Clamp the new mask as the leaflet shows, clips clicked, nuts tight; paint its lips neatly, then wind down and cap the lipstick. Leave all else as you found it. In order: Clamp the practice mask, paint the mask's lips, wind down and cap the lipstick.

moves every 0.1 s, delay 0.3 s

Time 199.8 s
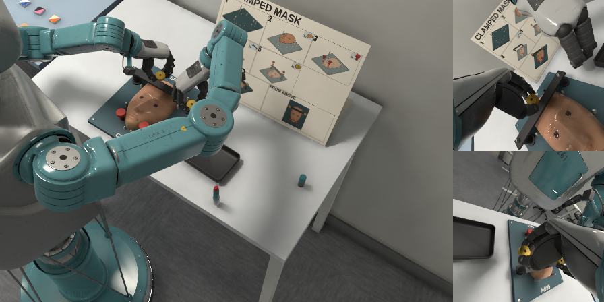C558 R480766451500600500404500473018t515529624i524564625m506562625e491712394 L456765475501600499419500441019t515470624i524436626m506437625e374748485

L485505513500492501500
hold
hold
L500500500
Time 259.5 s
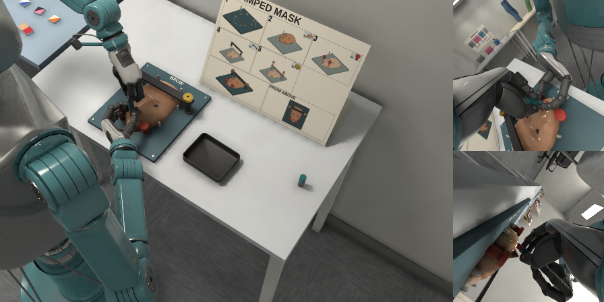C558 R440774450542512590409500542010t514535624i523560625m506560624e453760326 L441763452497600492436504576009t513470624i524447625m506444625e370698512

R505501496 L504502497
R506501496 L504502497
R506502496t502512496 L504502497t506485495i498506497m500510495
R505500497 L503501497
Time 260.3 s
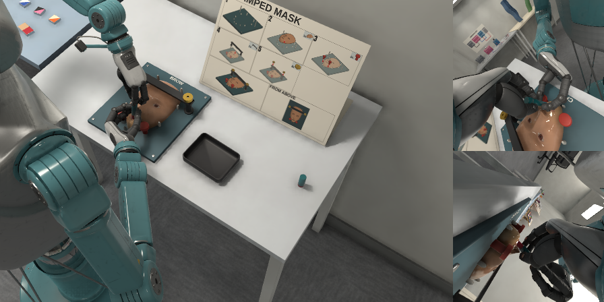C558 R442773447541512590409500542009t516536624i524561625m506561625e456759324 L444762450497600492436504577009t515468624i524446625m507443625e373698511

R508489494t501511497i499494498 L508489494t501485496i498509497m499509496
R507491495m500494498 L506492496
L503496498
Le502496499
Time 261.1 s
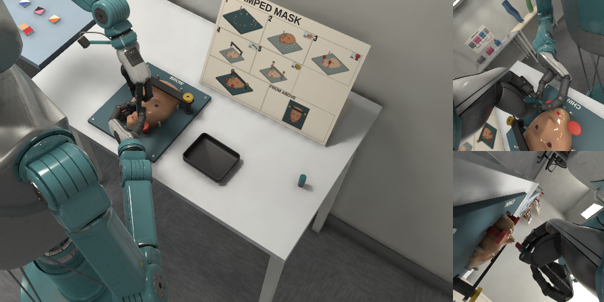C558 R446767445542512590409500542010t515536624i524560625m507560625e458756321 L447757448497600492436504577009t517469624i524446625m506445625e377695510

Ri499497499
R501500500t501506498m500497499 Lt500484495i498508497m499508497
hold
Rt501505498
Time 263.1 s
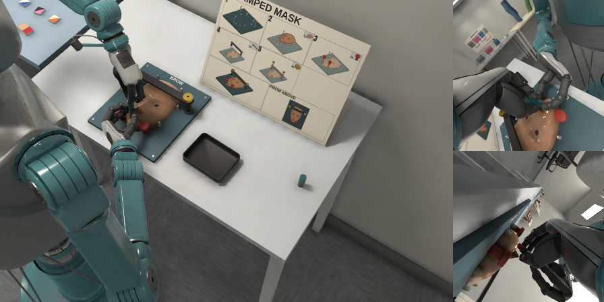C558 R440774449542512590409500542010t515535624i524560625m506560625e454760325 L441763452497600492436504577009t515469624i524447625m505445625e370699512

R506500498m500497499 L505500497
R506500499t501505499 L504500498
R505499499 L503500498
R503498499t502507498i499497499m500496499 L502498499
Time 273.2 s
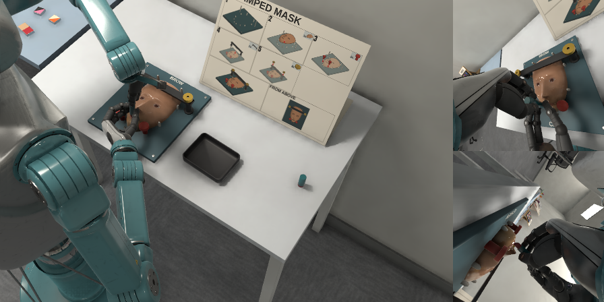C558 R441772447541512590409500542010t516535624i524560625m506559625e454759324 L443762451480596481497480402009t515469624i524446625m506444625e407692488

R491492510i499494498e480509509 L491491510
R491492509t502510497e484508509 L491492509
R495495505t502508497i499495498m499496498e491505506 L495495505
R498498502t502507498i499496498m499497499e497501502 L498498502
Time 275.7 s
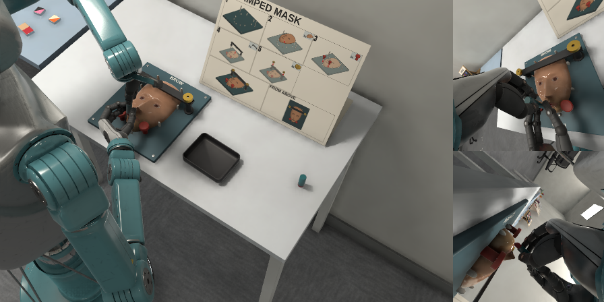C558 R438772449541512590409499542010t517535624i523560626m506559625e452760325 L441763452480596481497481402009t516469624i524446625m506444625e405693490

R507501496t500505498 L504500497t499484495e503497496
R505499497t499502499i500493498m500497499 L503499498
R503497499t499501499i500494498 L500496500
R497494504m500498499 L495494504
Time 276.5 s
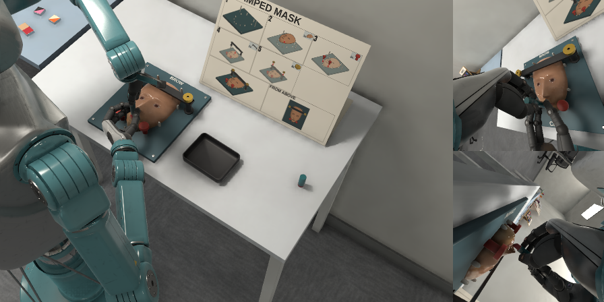C558 R440771448541512590409500542011t515533624i524559625m506559625e453759324 L442761451480596481497480402009t515469624i524446625m506444625e406691489

R498498502t501507498i499495498
Rt501506498m499497498 L500500500
hold
R501501500t501509498m499496499 L500501500
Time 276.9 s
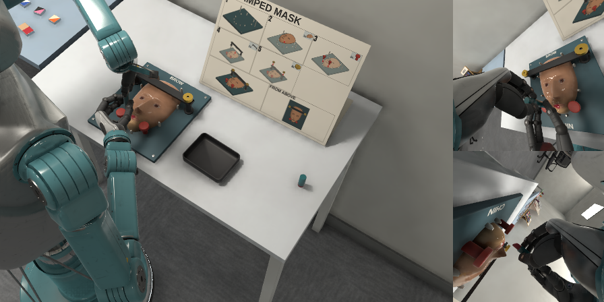C558 R436767452542512590409500542010t516534624i524559625m507559625e447763328 L438758455481596481497480402009t515469624i524446625m506444625e402689493

R501505498t501510497i499494498m500495498 L500505498
R501510496t502511497i499493498 L501510496
R502512495 L502512495
R502511496t501509497i499494498 L502511496
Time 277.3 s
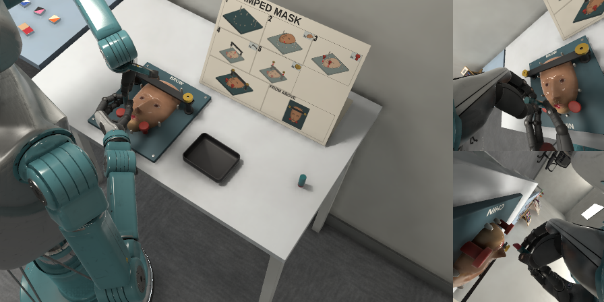C558 R436768452542512590409500542010t516534624i524559625m506559625e447763328 L438758455481596481497480402009t515469624i524446625m506444625e402689493

R501509498m500496498 L501509498
R500507499t501508498m500496499 L500506499
R501503499i499495498 L500503499
R501502498 L501502498
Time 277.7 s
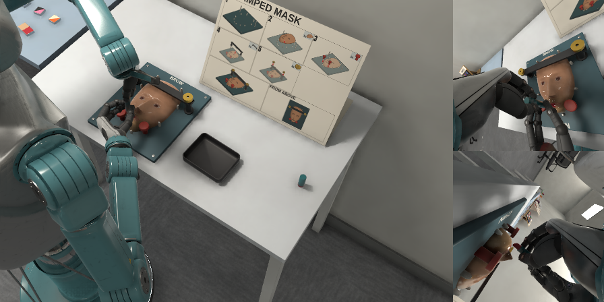C558 R437772450542512590409500542010t516534624i524559625m506559625e449761326 L439762453480596481497480402009t515469624i524446625m506444625e404692492

R502501497 L501501497t502484495i498506498m499510495
R502500496 L501501497
R503500496t502506498m499497498 L501500496
R504500495 L502500495
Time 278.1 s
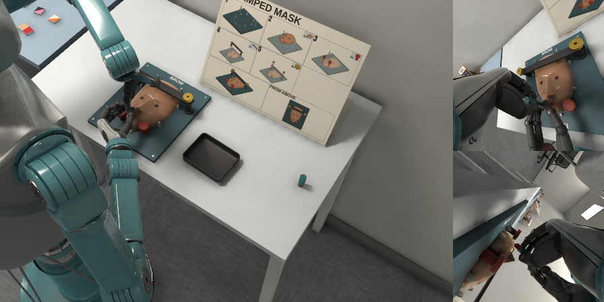C558 R437773450542512590409500542010t515534624i524559625m507559625e450761326 L439763453481596481497480402009t514469624i524446625m506444625e404692491

R504500495t501505499m500497499 L503500495
R505500495t500506498i498492498m500496499 L503500496
R505501495t500509497i498490497m500495498 L503500496
R506501496t500508498 L503501497
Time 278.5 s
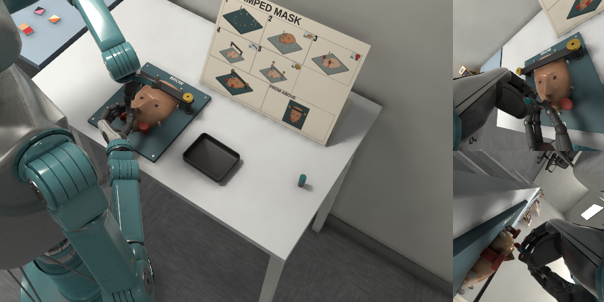C558 R438773448541512590409499542010t517535624i524561626m506560625e452760324 L440763451481596481497481402009t516469624i523446625m505445625e406693490

R506501496t500505498i499491497 L504501497t498484495
R506501496t499504499 L504501497
R505500497 L502499497
R504497500 L500496499
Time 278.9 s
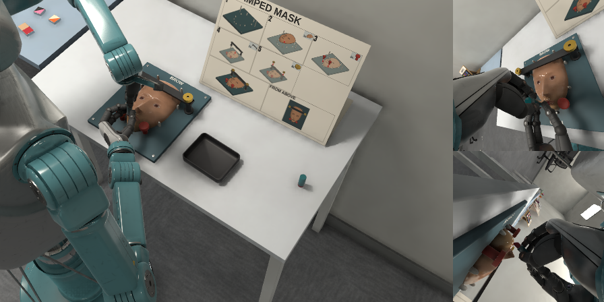C558 R439772447541512590409499542009t517537623i524562626m506560625e453759323 L441763450480596482498481402010t517470624i523446625m505445625e407693489

R498493506t500507498 L496494505
R493491512t501507498 L492491511
R491490514m500497499 L490490514
R492490514 L491491513e489490511
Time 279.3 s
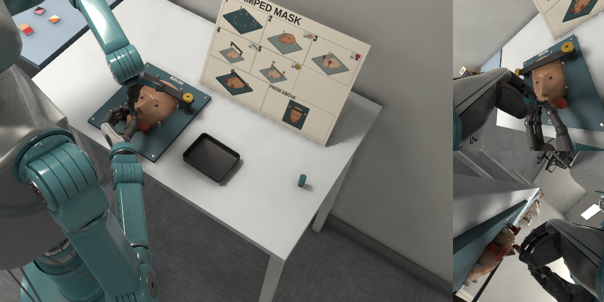C558 R440772446541512590409500542009t515535624i524558625m506559624e454758322 L442762449480596482497481402009t515469624i523446625m505445625e407692488

R496494509e486507509 L495495508
R499498503t501506498e492504503 Lt498488497i500504499m501506497
Ri499495499e498501500 Lt498487496i499505498
L500500499t498485496i499506498m500507497
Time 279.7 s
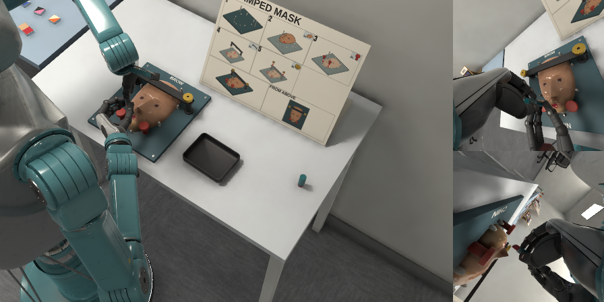C558 R437768451542512590409500542009t515535624i524558625m507559624e448762327 L439758455481596481497480402009t515469624i523446625m505445625e403689493

Lt499484495m499509496
Rt501505499i499496499m500498499
Rt500502500i500499500m500499500
Rt500499500i500501500m500501500
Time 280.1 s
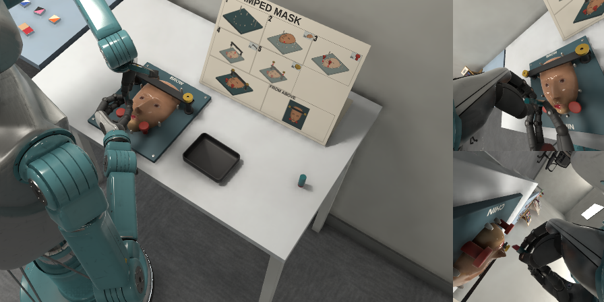C558 R436767452542512590409500542009t515535624i524558625m507559625e446763328 L438758455481596481497481402010t514469624i523446625m507444625e402688493

Rt500499500i500501500m500501500
Rt500498500i500502500m500502500
Rt500497500i500502500m500503500
Rt500495500i500504500m500505500
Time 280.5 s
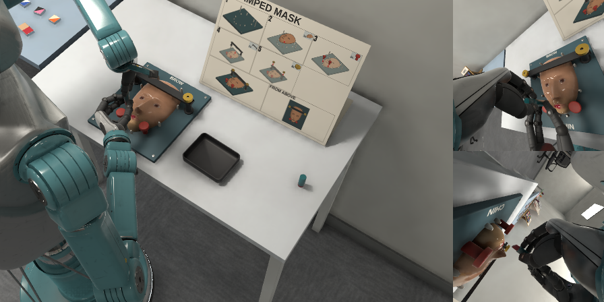C558 R436767452542512590409500542011t515534624i524559626m507560625e446763328 L438758455481596481497481402009t514469624i524446625m506444625e402689493

Ri500504499
Rt500499500m500502500
Rt500499500i500502500 Lt502484495m499510495
hold
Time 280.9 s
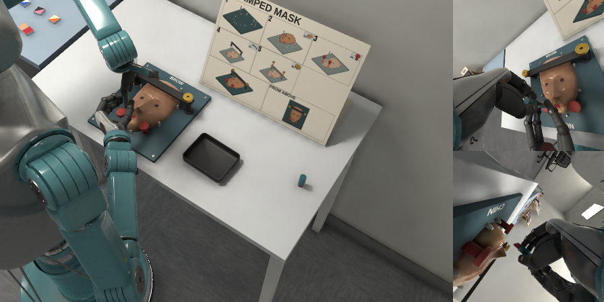C558 R436767452542512590409500542020t515529624i524563626m507565625e446763328 L438758455480596481497480402009t513469624i524446625m506443626e402689493

R500500501
R500500502
R501499503
R502499503
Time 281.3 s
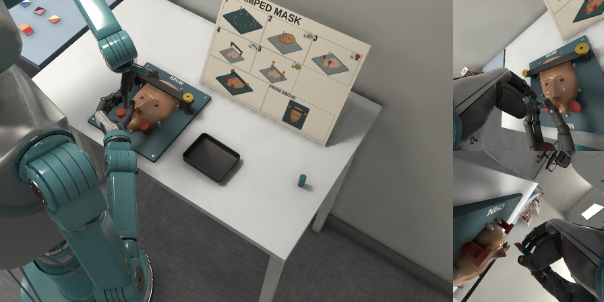C558 R436767452542512590409500542022t515529624i524565626m507565625e446763328 L438758455480596481497480402009t514469624i524446625m506443626e402689493

hold
R500500501
hold
Rt500504501i499495500m500496501
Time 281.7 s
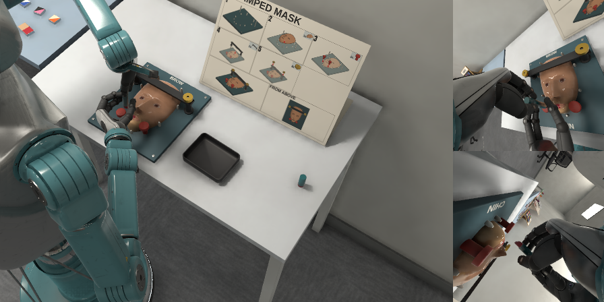C558 R437767453542512590409500542022t515529624i524565626m507565625e447763329 L438758455480596481497480402009t514469624i524446625m506443626e402689493

hold
Rt500503499i499497499m500499499
Rt501513496i499493498m499494497
Rt500503499i500499499m500498499
Rt500508498i500496499m500495499
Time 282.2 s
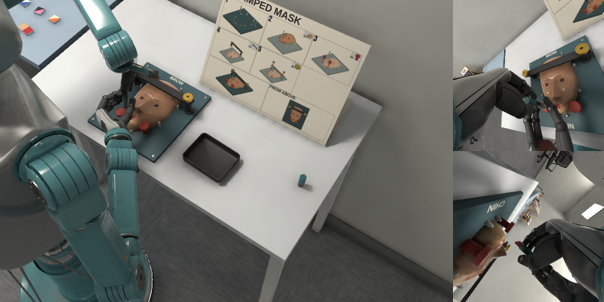C558 R437767453542512590409500542017t515531625i524562626m507563626e446763329 L438758455480596481497480402009t514469624i524446625m506443626e402689493

Rt501517494i499491497m499491497
Rt503526488i498486495m499487494 Lt503485495i498507497
Rt503523490i498488496m499489495
Rt501515494i498492497
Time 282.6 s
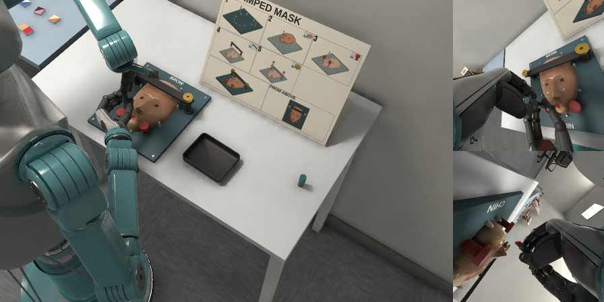C558 R437767453542512590409500542009t515536623i523560625m507560624e446763329 L438758455480596481497480402009t514469624i524446625m506443626e402689493

Rt501507498i499496499m500497499
Rt500505499i499497499m500498500
Rt500502500i500498500m500499501
Rt500502500i500499500m500499500
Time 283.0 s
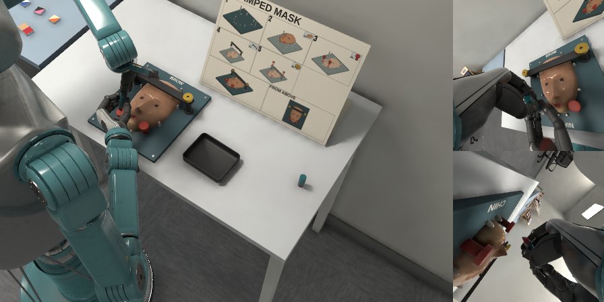C558 R437767453542512590409500542000t516546620i523554623m506554622e447763329 L438758455480596481497480402009t515469624i523447625m506444625e402689493

Rt500501499i500499500m500499499
Rt500500499i500500499m500500499
Rt500499499i500501499m500501499
Rt500499499i500502499m500502499
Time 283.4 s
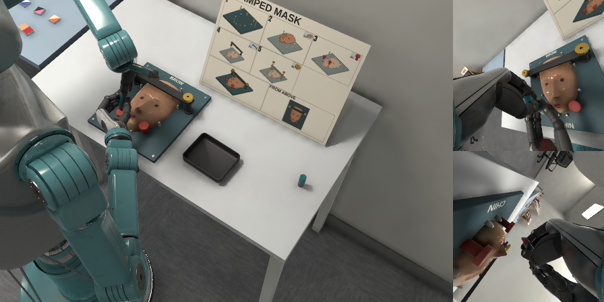C558 R437767453542512590409500542000t516544622i523555624m506555624e447763329 L438758455480596481497480402009t515468624i523446625m506444625e402689493

Rt500498499i500503500m500503499
Rt499488501i500510501m500510500
Rt499483503i500509502m500512501 Lt500487496i499505498
Rt499481504i501508502m500510502 Lt500490498i499504499m500508496
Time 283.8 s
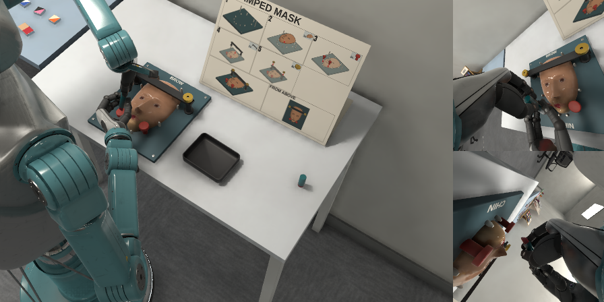C558 R437767453542512590409500542001t516542621i523557623m506558623e447763329 L438758455480596481497480402009t515468624i523446625m506444625e402689493

Rt500491502m500504501
Rt500498501m500500501
Ri500501500
hold
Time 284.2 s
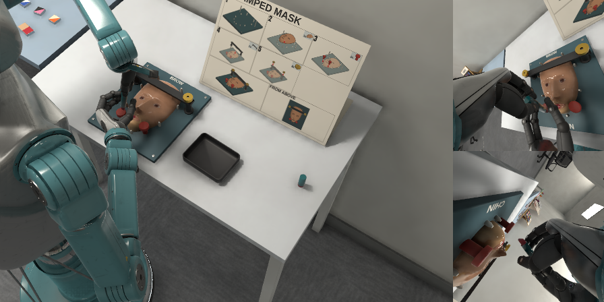C558 R437767453542512590409500542029t515525624i524567625m507570625e446763329 L438758455480596481497480402009t515469624i523446625m506444625e402689493

Lt500488496
R500500499
R499499497
R498499496 Lt499487496
Li499505498
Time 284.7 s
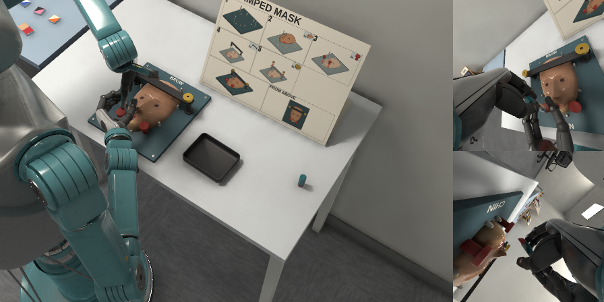C558 R437767453542512590409500542029t515525625i524568625m506569625e446763329 L438758455480596481497480402009t515469625i523446625m506444625e402689493

Lm500509495
hold
Lt500486496
L499500500501500499500
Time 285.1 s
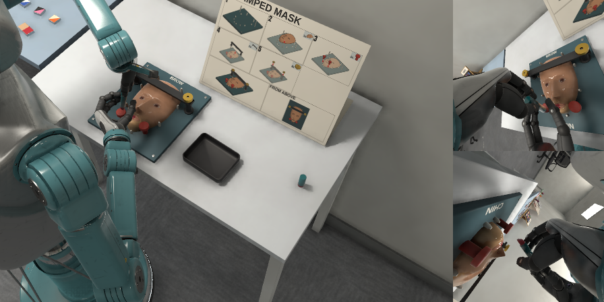C558 R436767452542512590409500542028t515525625i524568625m506569625e446763328 L438758455480596481497480402009t515469624i523446625m506444625e402689493

L499499500503500496500t500485496
L499498499505499493500
L499498499507499491500i499505498
L498499499507500491500t501484495
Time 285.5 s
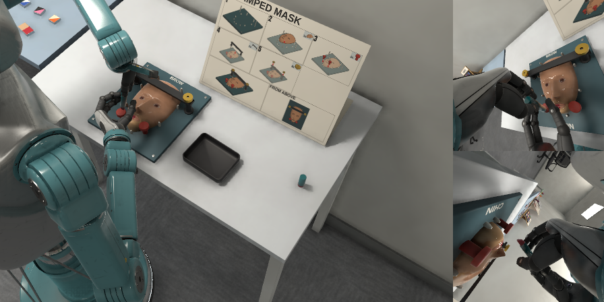C558 R436767452542512590409500542028t515525625i524568625m506569625e446763328 L438758455481596482497481402009t515469624i523447625m507444625e402689493

L498499499506500493500m498510495
L499499499504499496500
hold
L500500500500500499500
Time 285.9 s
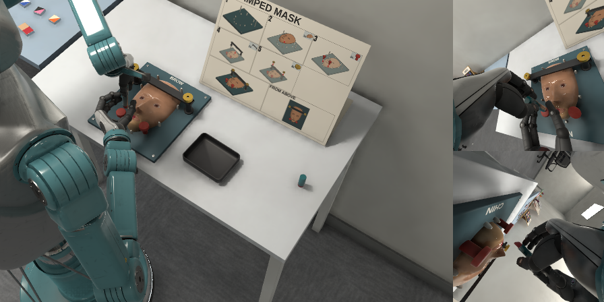C558 R436767452542512590409500542028t515525625i524568625m506569625e446763328 L438757455493599490496490401009t515469624i524447625m507444625e403687492

hold
hold
Rt500506500i500495500m500495500
hold
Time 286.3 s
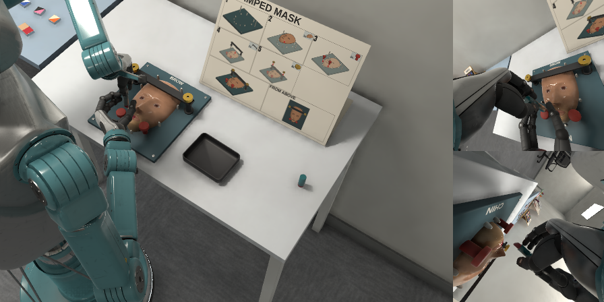C558 R436767452542512590409500542028t515525625i524568625m506569625e446763328 L438757455497600494497493400008t515469624i524447625m505444625e403687492

R499500501i500495500m500495500
Rt500503499m500498499
Rt501509497i499495498m500496498
Rt500501500i500499500m500499500
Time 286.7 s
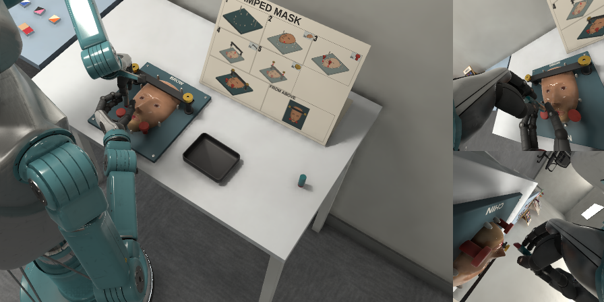C558 R436767452542512590409500542021t515529625i524565626m506565625e446763328 L438757455497600493497493400008t515469624i524447625m505444625e403687492

Rt499498501i500501500
Rt500499500i500499500
Rt500509498i499495499m500496499
Rt502519493i499490497m499491496
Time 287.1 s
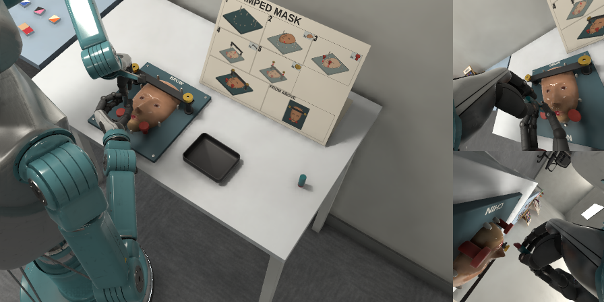C558 R436767452542512590409500542013t516534623i523561625m506562624e446763328 L438757455497600493497493400008t515468624i524447625m505444625e403687492

Rt503528488i498486495m499487494
Rt503525490
Rt502523490
Rt502522491m499490495
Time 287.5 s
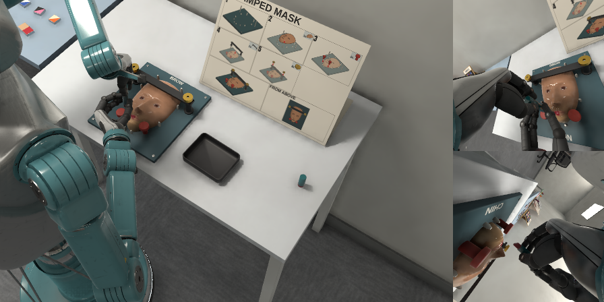C558 R436767452542512590409500542010t516535623i524560625m506560624e446763328 L438757455497600493497493400008t515469624i524447625m505444625e403687492

Rt502520492i498488496m500491496
Rt502518493i498489496m500492497
Rt501516494i498490497m500493498
R500501499t501514495i499491497m499494498 L501501499
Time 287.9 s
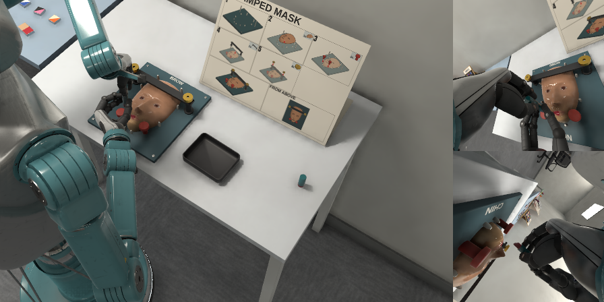C558 R436767452542512590409500542009t516536623i524560625m506560624e446763328 L438757455497600493497493400008t515469624i524447625m505444625e403687492

R502506497t501513495 L502506497
R503511495t501512496i499492497m500495498 L503511495
R503513494500501500500t501511496 L503513494
R503512494i498493498m500496498 L503513494
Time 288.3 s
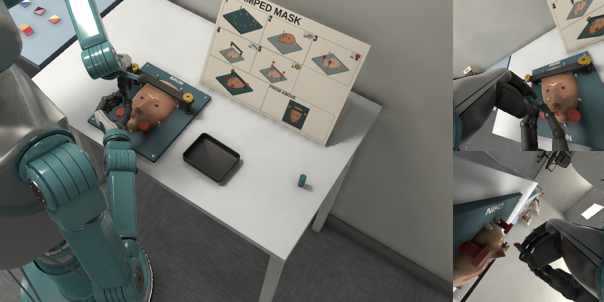C558 R436768452542512590409500542009t516535623i524560625m506560625e446763328 L438758455497600493497493400008t515469624i524447625m505444625e404688491

R502510496 L502510496
R501506498 L501506499
Rt501514496i499492497m500495498 Lt499485495
R500503500t501515495i499491497m500494498
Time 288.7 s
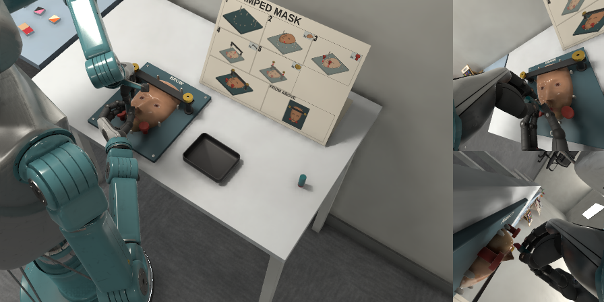C558 R438773449542512590410500543010t515535623i523560625m506560624e449761325 L439763452497600493497493400008t515468624i524447625m505444625e406691489

L500503500
hold
Rt502514495
Rt502513496i499492498m499495498
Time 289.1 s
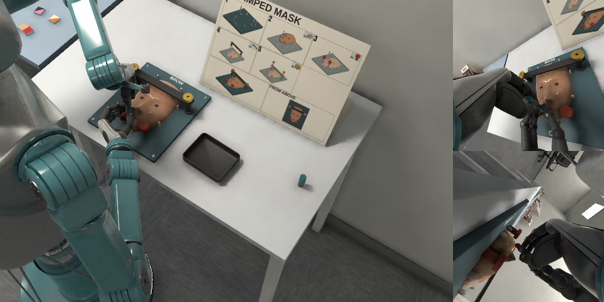C558 R438773449542512590410499543009t514535624i523559625m507559624e449761326 L440763452497600493497493400008t514468624i524447625m505444625e406691489

R502502499t502512496m499496498
R502501499 L501502500
R504500499t502511496i499493497 L503501499
R505500499t502510497m500496499 L504500499
R506500498 L504500499
R506499497t501511497i499491497m500495498 L504499498
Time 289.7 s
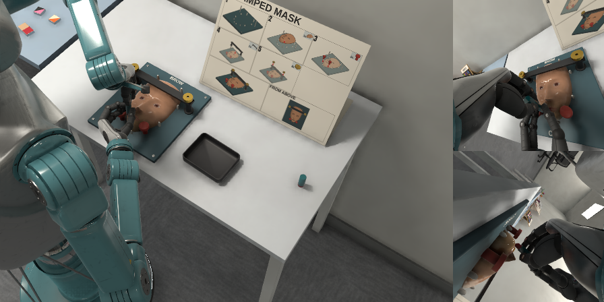C558 R438773449542512590410499543010t515535624i523560626m506560624e450761325 L440763452497600493497493400008t514468624i524447625m505444625e406691489

R507499497i499489497 L504499497
R507500496m500494497 L504500496
R506501496 L504500496
R506501496t500509497i498491497m500495498 L504501497
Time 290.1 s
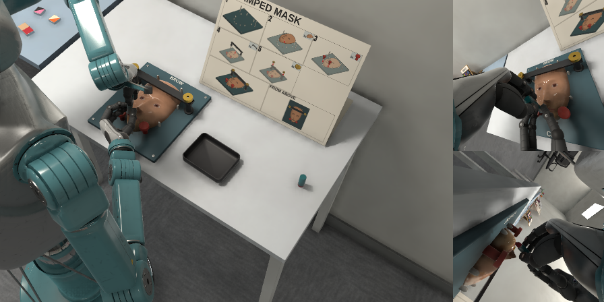C558 R439773449542512590409499542010t516536623i523562625m506560625e451760325 L441763452497600493497493400008t514469624i524447625m505444625e407691488

R505500497t500508497 L503499498
R502497499t500507497i499492497m500496498 L500497500
R496493505m500496499 L494493505e495491506
R489490510t501510497i499493498 L489490510
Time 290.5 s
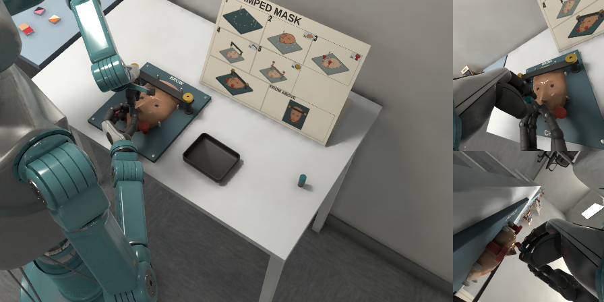C558 R441772447542512590410499543010t516536624i524561626m506560625e453759323 L443762450497600494497493400008t514469624i524447625m505444625e408691486

R486489513t501513496i499492497m500495498 L486489513
R487490512t502515495 L487490512
R492494507i498491497 L492494508
Rt502514495
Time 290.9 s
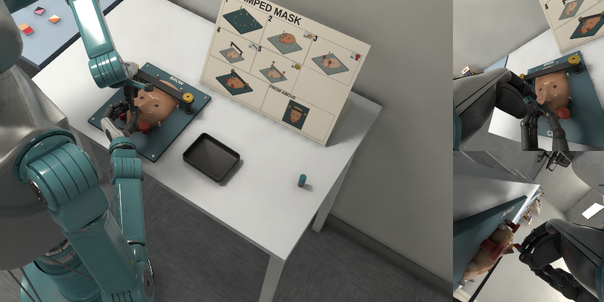C558 R438769450542512590410500543010t515535624i524559625m506560625e448762326 L440759453497600493496493400008t514469624i524447625m505444625e405688490

R500500500t502513496i498492497
hold
R500501500 L500501500
R502505497 L502505497
